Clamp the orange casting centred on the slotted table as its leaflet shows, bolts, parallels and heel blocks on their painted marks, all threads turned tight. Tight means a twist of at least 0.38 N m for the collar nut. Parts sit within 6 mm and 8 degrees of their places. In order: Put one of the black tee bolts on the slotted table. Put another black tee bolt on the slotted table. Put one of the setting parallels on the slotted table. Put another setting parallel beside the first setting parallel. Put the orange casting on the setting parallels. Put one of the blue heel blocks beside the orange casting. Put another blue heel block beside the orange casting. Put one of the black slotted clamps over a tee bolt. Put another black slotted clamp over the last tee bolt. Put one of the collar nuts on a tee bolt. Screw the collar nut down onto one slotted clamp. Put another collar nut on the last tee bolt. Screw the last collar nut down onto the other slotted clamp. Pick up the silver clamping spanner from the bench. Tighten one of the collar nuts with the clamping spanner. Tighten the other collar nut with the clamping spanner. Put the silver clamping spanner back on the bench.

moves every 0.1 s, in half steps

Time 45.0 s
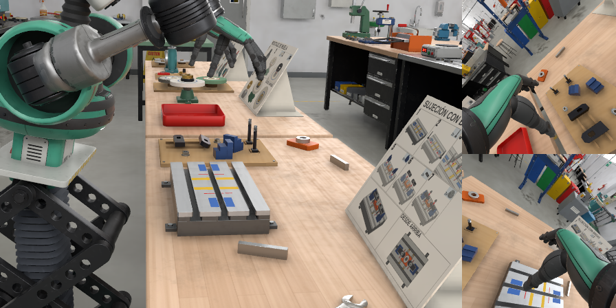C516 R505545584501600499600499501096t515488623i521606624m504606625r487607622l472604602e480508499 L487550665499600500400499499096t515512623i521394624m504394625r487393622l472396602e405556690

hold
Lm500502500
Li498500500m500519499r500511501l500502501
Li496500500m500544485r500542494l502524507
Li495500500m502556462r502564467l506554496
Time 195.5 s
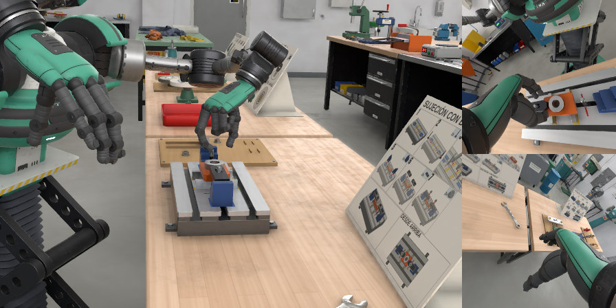C516 R454545413500600500593500464096t515488623i521606624m504606625r487607622l472604602e356535422 L496576538500600500585500553037t515479624i523427625m506427625r490460566l479461559e485548621

L493498610500430502500e419482647
L493498610500430502500
L493500610502430502500
L493500610502430502500
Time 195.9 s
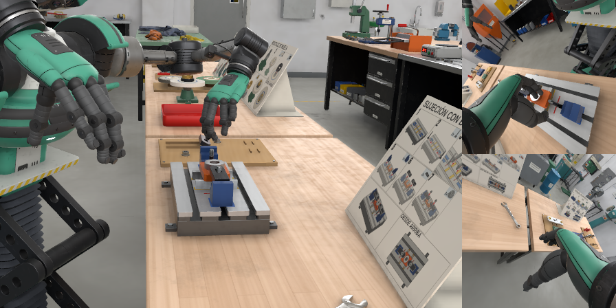C516 R454545413500600500593500464096t515488623i521606624m504606625r487607622l472604602e356535422 L494576560499600501550500587037t515479624i523427625m506427625r490460566l479461559e467543649

L495500609504430503500
L495500609504430503500
L495500609507430505500
L495498609507430505500
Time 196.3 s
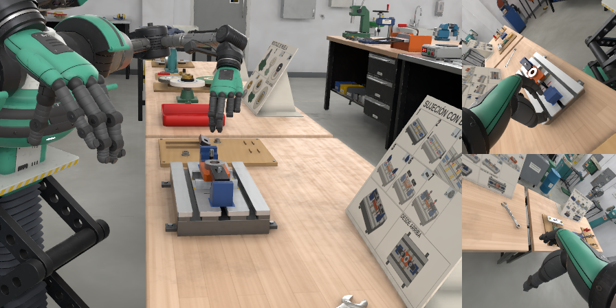C516 R454545413500600500593500464096t515488623i521606624m504606625r487607622l472604602e356535422 L494576579497600502509498600037t515479624i523427625m506427625r490460566l479461559e441534664

L495498607509430507500e384464522
L495500607509430509500e395470511
L497500607509432511500
L497500607512432513500
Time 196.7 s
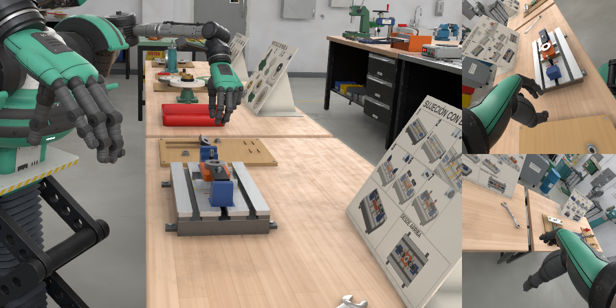C516 R454545413500600500593500464096t515488623i521606624m504606625r487607622l472604602e356535422 L493576603488599505456491589037t515479624i523427625m506427625r490460566l479461559e419527668

L497500607512432515500
L497498607514432514500
L497498607514434514500
L497500605514434516500
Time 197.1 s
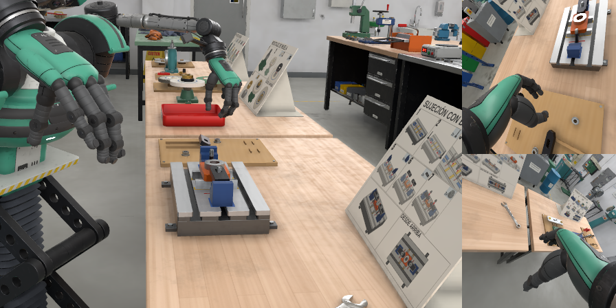C516 R454545413500600500593500464096t515488623i521606624m504606625r487607622l472604602e356535422 L492576625476597505422478558037t515479624i523427625m506427625r490460566l479461559e406520666

L497500607512434517500
L499502605512434517500
L499516603512436517500
L497534593512442515500
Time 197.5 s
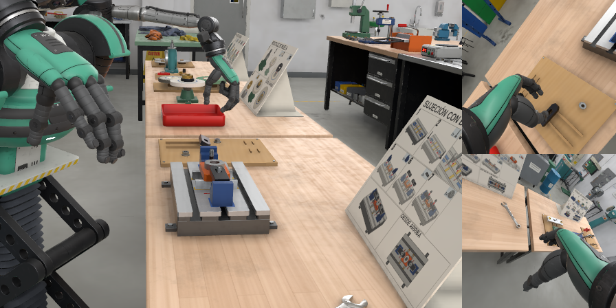C516 R454545413500600500593500464096t515488623i521606624m504606625r487607622l472604602e356535422 L492577646464593499408464516037t515479624i523427625m506427625r490460566l479461559e404514663

L496558569509458511500
L499574540507474505500e517502504
L500576516
L500564504502498500500
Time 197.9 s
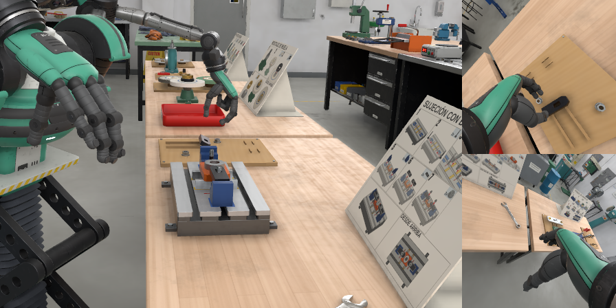C516 R454545413500600500593500464096t515488623i521606624m504606625r487607622l472604602e356535422 L491590656460591494409459494037t515479624i523427625m506427625r490460566l479461559e407513663

L500544498
L500526498
hold
L500504500
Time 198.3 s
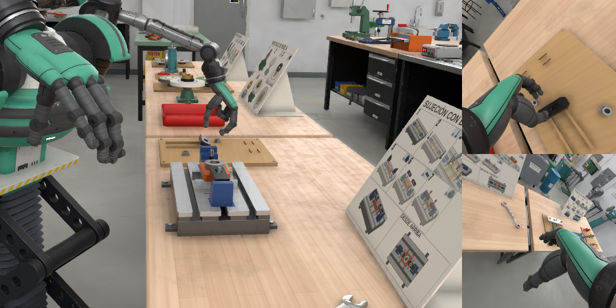C516 R454545413500600500593500464096t515488623i521606624m504606625r487607622l472604602e356535422 L491597655460591495409459494037t515479624i523427625m506427625r490460566l479461559e408514664

hold
hold
hold
L496504499
L490508497500498502500
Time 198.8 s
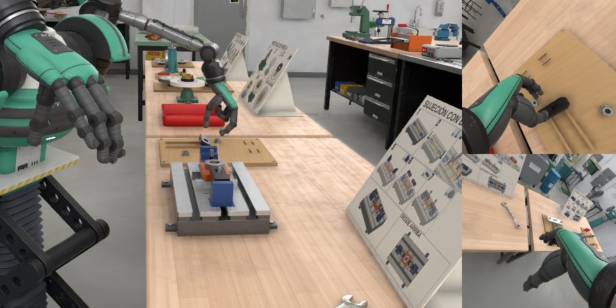C516 R454545413500600500593500464096t515488623i521606624m504606625r487607622l472604602e356535422 L491597655460591495409459494037t515479624i523427625m506427625r490460566l479461559e408514664

L481514494
L475518495500498502500
L477522495
L481524496
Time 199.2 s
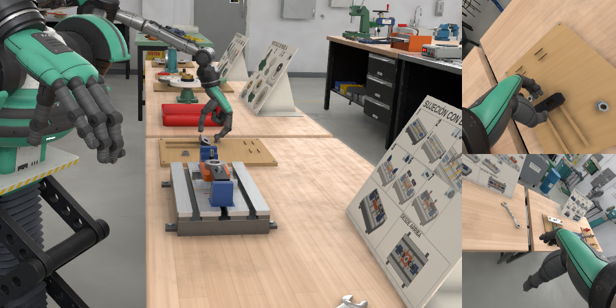C516 R454545413500600500593500464096t515488623i521606624m504606625r487607622l472604602e356535422 L487601654459591495409458493037t515479624i523427625m506427625r490460566l479461559e407512663

L488522498
L492520499
L494514499
L496508499
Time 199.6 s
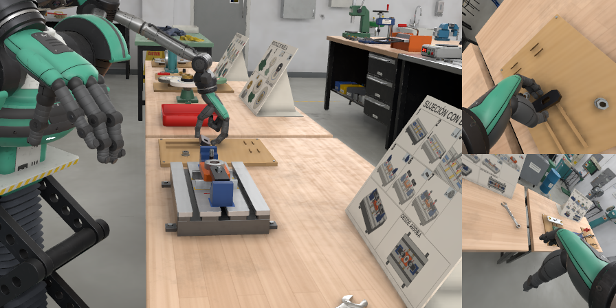C516 R454545413500600500593500464096t515488623i521606624m504606625r487607622l472604602e356535422 L485605654459591494409458493036t515479624i523427625m506427625r490460566l479461559e407512663

hold
Li501499500
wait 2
Lt500496500i500503500m500505500
hold
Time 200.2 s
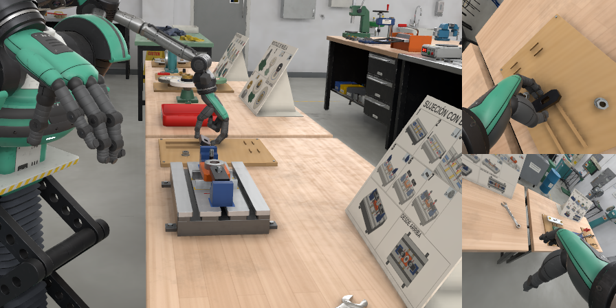C516 R454545413500600500593500464096t515488623i521606624m504606625r487607622l472604602e356535422 L485605654459591494409459493035t515479624i524428625m506428625r490460566l479461559e406512663

Lt500496500
Lt500496500i500503500m500499500
Lt500496500i500503500m500499500
Li500499500
Lt500496499i500501500m500503499
Lt501486496i499507498m500508497r500499498l500499498
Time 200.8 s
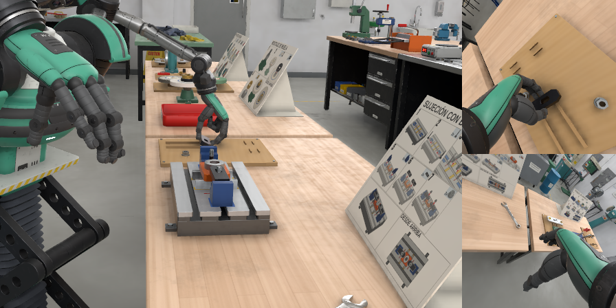C516 R454545413500600500593500464096t515488623i521606624m504606625r487607622l472604602e356535422 L485605654459591494409458493027t515473624i524430625m506430625r490460566l479461559e406512663

Lt502476492i498513497m500513496r500500497l501500497
Lt502475491i498514496m500514495
Lt502475491r500500497l501500497
L500500500r500500497
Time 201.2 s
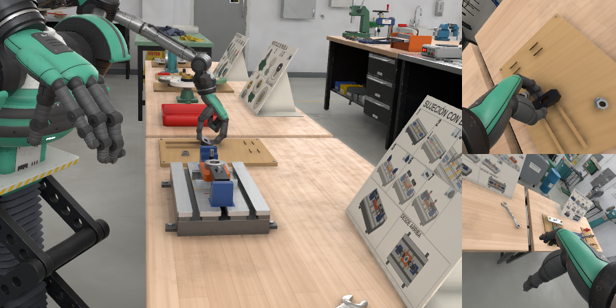C516 R454545413500600500593500464096t515488623i521606624m504606625r487607622l472604602e356535422 L485605654459591494409458493024t515471624i523432625m507432625r490460562l479461556e406512663

Ll500500498
Lr500500497l500500498
hold
L500498500r500499497l500499498
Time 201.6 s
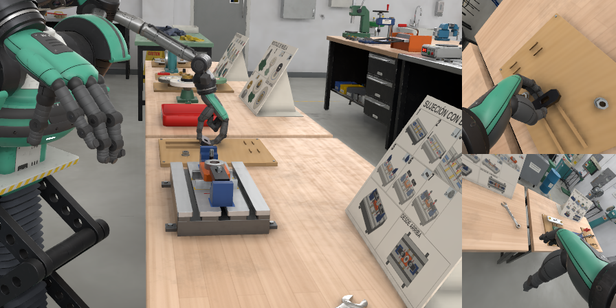C516 R454545413500600500593500464096t515488623i521606624m504606625r487607622l472604602e356535422 L485605654459591494409458493024t515471624i523432625m507432625r491460559l479461554e407512663

L500490500
L500480500
L500458500r499499499l500499499
L502438500
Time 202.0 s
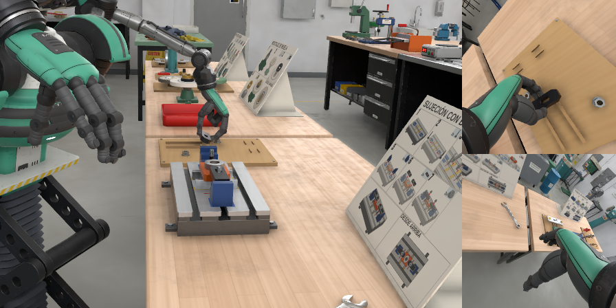C516 R454545413500600500593500464096t515488623i521606624m504606625r487607622l472604602e356535422 L485600654459591495409458493024t515471624i523432625m507432625r490459557l479459552e405512663

L502418500
L502406500r500499499l500499499
L500398500
L500398500
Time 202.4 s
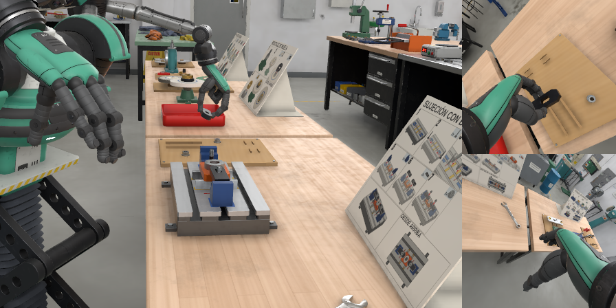C516 R454545413500600500593500464096t515488623i521606624m504606625r487607622l472604602e356535422 L485584654459591495409459493024t515471624i523432625m507432625r490458556l478458551e400509660

L502410498e489498495
L502424498e494512503
L502448500e499520508
L500466500e501518508
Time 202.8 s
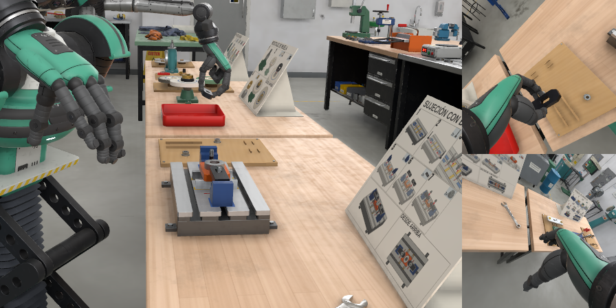C516 R454545413500600500593500464096t515488623i521606624m504606625r487607622l472604602e356535422 L485568654459591495409459493024t515471624i523432625m507432625r490458556l478458551e398510660

L500484500e503510506
hold
hold
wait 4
L500500500
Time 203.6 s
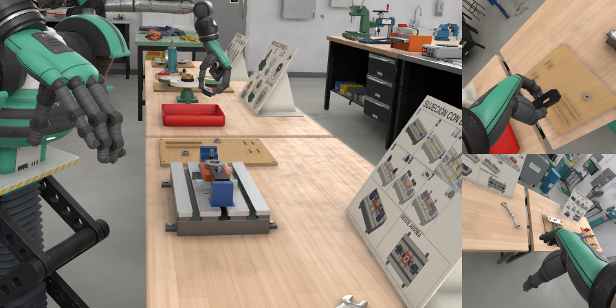C516 R454545413500600500593500464096t515488623i521606624m504606625r487607622l472604602e356535422 L485567654459591495409458493024t515471624i523432625m507432625r490458556l478458551e398512661

hold
hold
hold
B500498503
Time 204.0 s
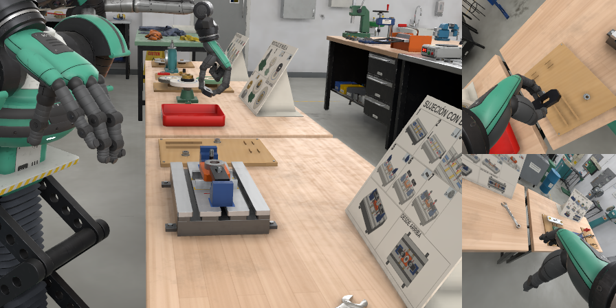C516 R454545413500600500593500464096t515488623i521606624m504606625r487607622l472604602e356535422 L486567654459591495409458493024t515471624i523432625m507432625r490458556l478458551e398512661

B500493514
B501485529
B501477544
B502470557
